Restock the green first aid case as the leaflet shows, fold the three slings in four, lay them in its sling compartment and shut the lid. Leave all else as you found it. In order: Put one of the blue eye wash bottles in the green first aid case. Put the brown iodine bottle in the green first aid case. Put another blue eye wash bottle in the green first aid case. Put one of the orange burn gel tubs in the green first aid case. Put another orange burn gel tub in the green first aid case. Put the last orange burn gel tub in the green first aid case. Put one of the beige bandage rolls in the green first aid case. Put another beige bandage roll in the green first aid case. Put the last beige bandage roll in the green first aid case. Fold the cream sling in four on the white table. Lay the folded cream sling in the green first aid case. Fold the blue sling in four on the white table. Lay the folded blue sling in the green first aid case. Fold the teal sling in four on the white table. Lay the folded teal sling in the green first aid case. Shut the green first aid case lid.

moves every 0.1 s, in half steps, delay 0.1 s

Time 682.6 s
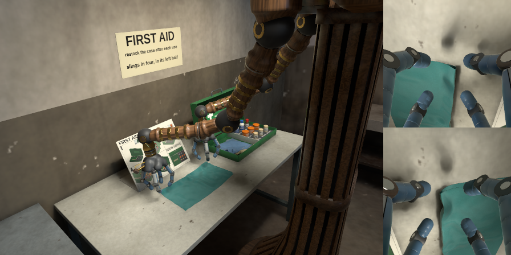C523 R513702609509598484505483402075t500453679i547500679m500547679r452500679e605599635 L448703537516598492401516494075t500547679i547500679m500453679r453500679e535610521

R501480493507496501500 L510478493501496507500
R501480493508496503500 L510480493501496507500
R501480493508494503500 L509482494501496507500
R503482494506494503500 L509484494501496507500
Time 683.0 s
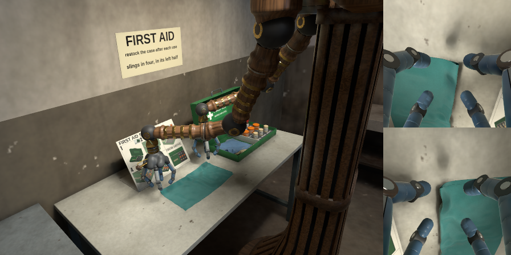C523 R513698608507599490508489401075t500453679i547500679m500547679r452500679e606599637 L449698536511599493401510491075t500547679i547500679m500453679r453500679e542613519

R503486494504496501500 L506486494500496506500
R503490497504498501500 L504490496500498503500
R501494499 L504494496500500503500
R500496500
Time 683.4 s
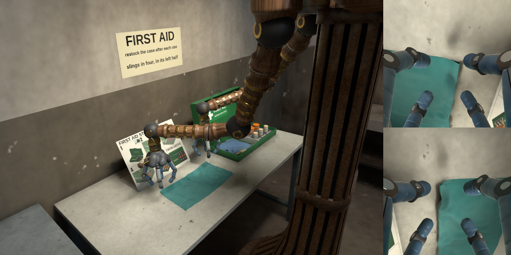C523 R514696607506600493511493401075t500453679i547500679m500547679r452500679e607598638 L450696535507600493401506488075t500547679i547500679m500453679r453500679e546615516

hold
hold
L503498500r499500500
R500498497501498501500 L506498500500498500500t500506500i506500500m500494500r493500500
R499498496501494501500 L510498499500494500500t500510500i510500500m500490500r490500500
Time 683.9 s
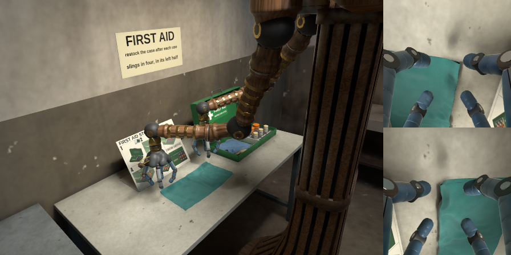C523 R513695608506600494511493401075t500453679i547500679m500547679r452500679e607598638 L450696535506600493401505489075t500547679i547500679m500453679r453500679e547615515

R496498493500488500500 L518498496501488501500
R492498489500484500500 L525498495501484501500
R489498486501482501500 L531500495501480501500
R487498487501478504500 L534500495501478501500
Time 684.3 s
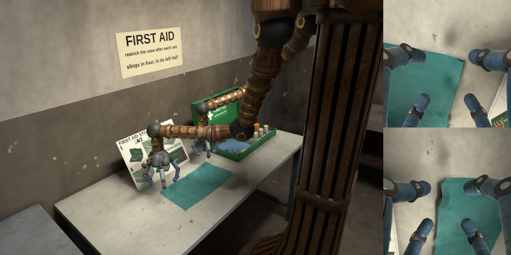C523 R512695607506600494518493402075t500453679i547500679m500547679r452500679e605597638 L453695535506600494402505482093t500557679i556500679m500444679r444500679e551617512

R487496487500476503500 L535498493501478501500e524508482
R487496487500478503500 L537498495500478500500
R487498487500478503500 L538500496500478500500
R487498487501478501500 L537500495501478501500
